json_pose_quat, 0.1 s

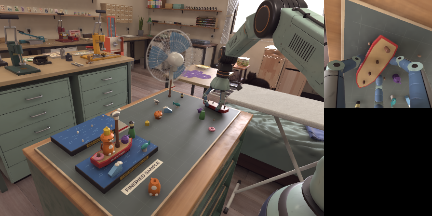R 425 -475 38, 1 10 -99, 24 97 11, 60, tips 0 -43 146, 29 21 146, -29 20 146. Base. Camera 136 399 433, 52 -73 -44, -80 -60 6
{"arm": {"position": [0.425, -0.475, 0.038], "rotation": [0.001, 0.121, 0.991, 0.053], "gripper": 0.060, "thumb": [0.000, -0.043, 0.146], "index": [0.029, 0.021, 0.146], "middle": [-0.029, 0.020, 0.146]}, "base": [0.000, 0.000, 0.000]}

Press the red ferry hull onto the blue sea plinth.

{"arm": {"rotation": [0.001, 0.122, 0.991, 0.055], "gripper": 0.045, "thumb": [0.000, -0.030, 0.144], "index": [0.027, 0.010, 0.144], "middle": [-0.027, 0.009, 0.145]}}
